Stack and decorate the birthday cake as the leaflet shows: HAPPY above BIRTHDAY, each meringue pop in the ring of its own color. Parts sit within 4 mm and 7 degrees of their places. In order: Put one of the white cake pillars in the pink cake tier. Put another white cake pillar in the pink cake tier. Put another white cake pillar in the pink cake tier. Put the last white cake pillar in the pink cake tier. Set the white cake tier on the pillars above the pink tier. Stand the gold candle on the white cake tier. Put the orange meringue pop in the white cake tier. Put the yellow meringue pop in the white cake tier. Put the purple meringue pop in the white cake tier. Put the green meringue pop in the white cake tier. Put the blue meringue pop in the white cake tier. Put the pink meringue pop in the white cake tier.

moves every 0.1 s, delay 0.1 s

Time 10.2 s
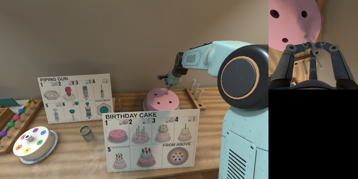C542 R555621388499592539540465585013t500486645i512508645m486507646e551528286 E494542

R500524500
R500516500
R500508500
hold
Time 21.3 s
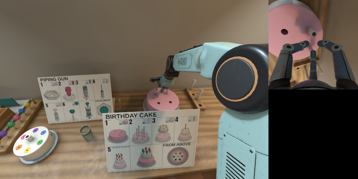C542 R549619385497593538538466586028t500478647i519511647m481511646e550525283 E494542

R551493508500497500500
R552495514500497500500
R550498518501497501500
R549500521502497501500i501500500m499501500
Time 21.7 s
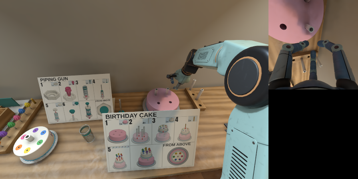C542 R571616391493592538534467588028t500477646i519511647m481511646e558529288 E494542

R548502523502498500500
R547502524503498500500
R548503524503497500500
R547503523503497500500
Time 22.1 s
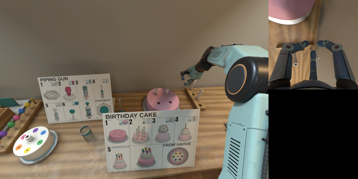C542 R592617401491591540531464588030t500477646i520511647m480512646e569540297 E494542

R548504521504497501500
R547506520504497501500
R538508516504498501500
R526510512
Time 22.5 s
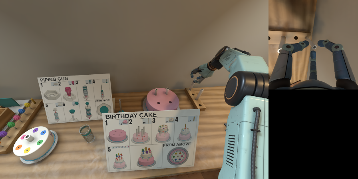C542 R611619410487589544527461588030t500477646i520511647m480512646e581555305 E494542

R513506507
R503502503501500500500
hold
hold
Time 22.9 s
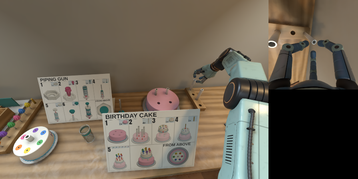C542 R614621412487588545527460587030t500477646i520511647m480512646e584560306 E494542

R499507505
R497514509
R497519509
R498518506501499499500
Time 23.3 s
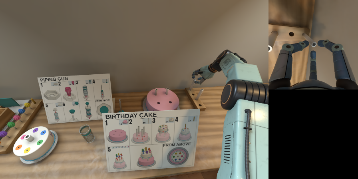C542 R613626414487589545527460587030t500477646i520511647m480512646e584564308 E494542

R499517503
R499514501
R500508501
hold
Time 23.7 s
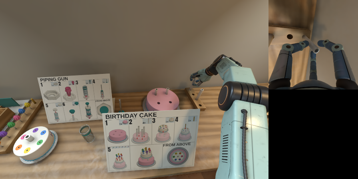C542 R613631416487588545526459587030t500477646i520511647m480512646e584566309 E494542

hold
Rt500505500i495497500m504498500
hold
Rt500505500i495497500m504498500
Rt500505500i495497499m504498500
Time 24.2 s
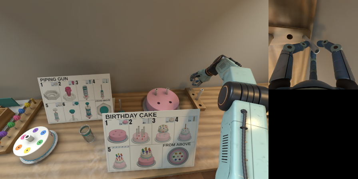C542 R613631416487588545526459587022t500482646i516509647m483510646e584566310 E494542

Rt500505500i495497499m504498500
Rt500505500i495497500m504497500
Rt500503499i495498498m504497498
Rt500507496i489494494m510494494
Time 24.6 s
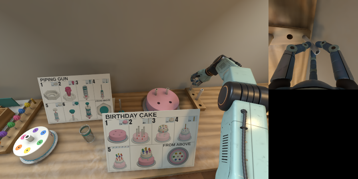C542 R613631416487588545526459587016t500485647i514508648m485509647e584566310 E494542

Rt500511493i484491489m516490490
Rt500512493i484491490m516491490
Ri485492491
Ri485493491
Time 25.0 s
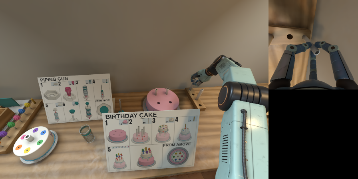C542 R613631416487588545526459587013t500486646i512506646m485508646e584566310 E494542

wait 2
R500489500
R499478499
R493472496
R485473492499501501500
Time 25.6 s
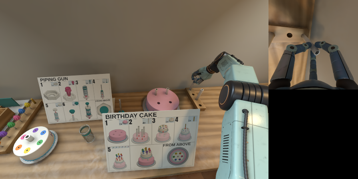C542 R612624415488588545526459587013t500486646i512506646m485508646e583562308 E494542

R472475484498501501500
R461479476497500501500
R456481472497500500500
R457482472497500500500
